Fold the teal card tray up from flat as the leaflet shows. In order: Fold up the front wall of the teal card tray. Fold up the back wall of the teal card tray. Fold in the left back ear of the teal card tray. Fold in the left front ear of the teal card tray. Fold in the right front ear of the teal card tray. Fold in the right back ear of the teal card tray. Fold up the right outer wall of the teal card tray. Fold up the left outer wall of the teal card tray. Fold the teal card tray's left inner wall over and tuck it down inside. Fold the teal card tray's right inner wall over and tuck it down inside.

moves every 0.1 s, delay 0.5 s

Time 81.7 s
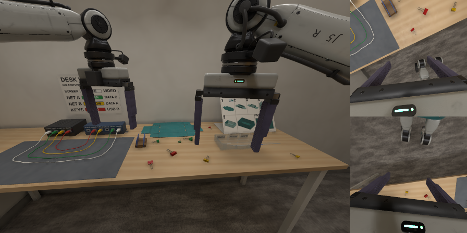C521 R528547313500600500402500522128e581513271 L446543337500600500598500478128e403492277

hold
R500498500 L500498500
R500492500e500492500 L500492500e500492500
R500484500e500483500 L500484500e500483500
R500477500e499478500 L500477500e501479500
R500475500e498478500 L500475500e502479500
R500477500e499479500 L500477500e501479500
R500480500e500480500 L500480500e500479500
R500481500e500480500 L500481500e500480500
R500481500e500480500 L500481500e500481500
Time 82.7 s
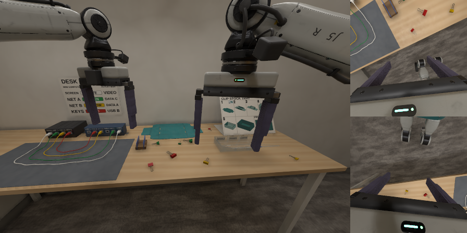C521 R528546313500600500402500522128e580513271 L446543337500600500598500478128e403493277

R500481500e500481500 L500481500e500481500
R500481500e500481500 L500481500e500481500
R500485500e502483501 L500485500e498482500
R500493500e503489501 L500492500e497487500
R500499500
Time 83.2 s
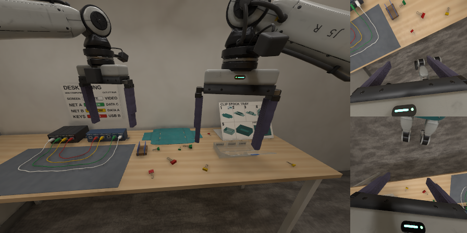C521 R528545313500600500402500522128e580513271 L446542337500600500598500478128e403493277

hold
R500499500 L500500500
hold
hold
B504500499
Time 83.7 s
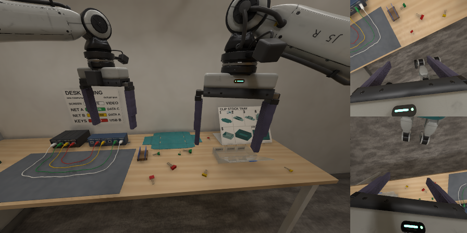C521 R528547313500600500402500522128e581513272 L446544337500600500598500478128e403493277

B513500496
B524500492
B536500489
B545499486
B553499484
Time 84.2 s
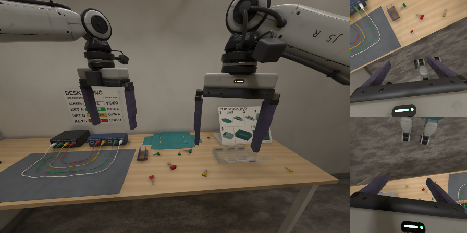C521 R528547313500600500402500522128e581513271 L446543337500600500598500478128e403492277

B559499482
B562499481
B563499480
L501500500 B563499480
B560499481
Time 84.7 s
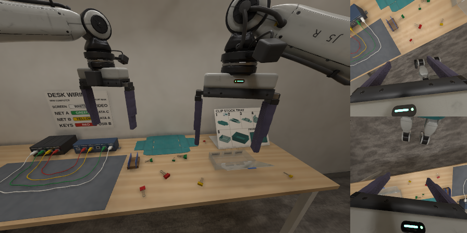C521 R528547313500600500402500522128e580513269 L446543337500600500598500478128e402492274

L500500500 B555499483
B549499485
B540499487
B530500490
B519500494
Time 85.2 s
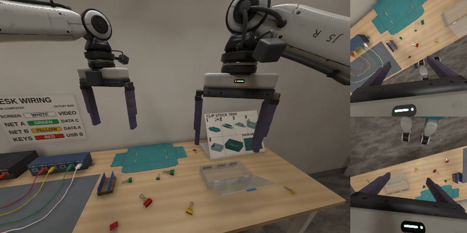C521 R528547313500600500402500522128e579513269 L446544337500600500598500478128e402492273

B508500498
B504500507
B509500520
R499500501 L499500500 B517500535
B524501548
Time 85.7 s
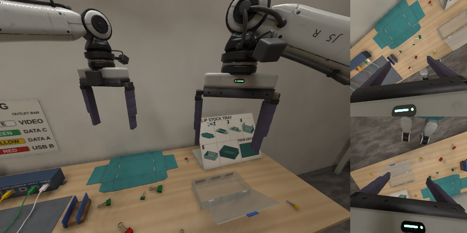C521 R528547313500600500402500522128e580513270 L446544337500600500598500478128e402492276

L498501501 B528502558
R499500500 B531502565
B533502569
R499500501 B534502569
B532502565
